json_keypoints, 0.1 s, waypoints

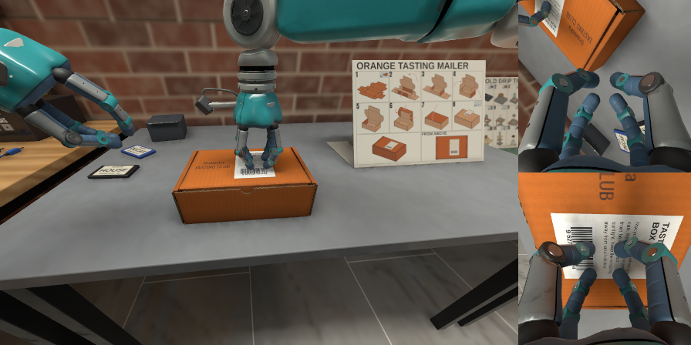R 472 4 877, 0 -1 -100, 78 -63 1, 30, tips 0 -22 123, 22 0 123, 0 22 123, -22 0 123. L 413 211 954, 37 -45 -81, -91 -2 -41, 20, tips 0 17 123, 16 0 123, 0 -16 123, -17 0 123. Base. Head 0 33. Camera 166 1 1044, 84 0 -54, 0 -100 0
{"right": {"points": [471.9, 4.4, 996.9, 452.7, 19.4, 876.7, 491.7, -12.1, 877.0], "thumb": [0.0, -21.8, 123.3], "index": [21.7, 0.0, 122.9], "middle": [0.0, 21.7, 123.1], "ring": [-21.6, 0.0, 123.2]}, "left": {"points": [368.5, 265.0, 1051.3, 395.3, 210.7, 945.8, 431.4, 211.7, 961.9], "thumb": [0.0, 16.7, 123.1], "index": [16.4, 0.0, 123.3], "middle": [0.0, -16.2, 122.9], "ring": [-16.7, 0.0, 122.8]}, "base": [0.0, 0.0, 0.000], "head": [0.001, 0.574]}

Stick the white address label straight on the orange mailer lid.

{"right": {"points": [471.9, 4.5, 988.9, 452.0, 19.5, 868.8, 491.0, -11.8, 868.9], "thumb": [0.0, -22.1, 123.3], "index": [21.7, 0.0, 123.4], "middle": [0.0, 22.1, 122.8]}, "left": {"points": [368.4, 263.8, 1050.7, 395.0, 209.6, 945.1, 431.1, 210.6, 961.1], "thumb": [0.0, 16.6, 123.5], "index": [16.8, 0.0, 123.4], "middle": [0.0, -16.4, 123.1], "ring": [-17.0, 0.0, 122.9]}, "base": [0.1, 0.0, 0.000], "head": [-0.001, 0.574]}
